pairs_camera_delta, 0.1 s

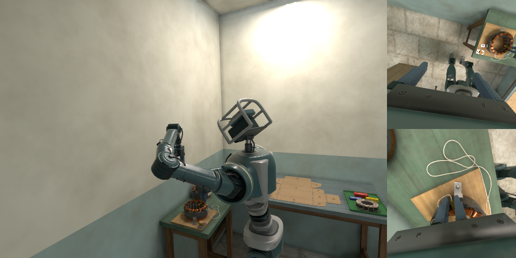R 76 532 1559, 5 99 12, 76 4 -65, 14. L -89 210 1080, 5 99 11, 49 -12 86, 110. Base. Camera 791, -5 -99 -11

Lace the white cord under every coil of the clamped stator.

R: position x=+0 y=-2 z=+0 rotation rx=-0.4 ry=+0.0 rz=+0.3 grip=+3 | L: position x=+0 y=+0 z=+0 | base forward=+0 left=+0 turn_left=+0.0
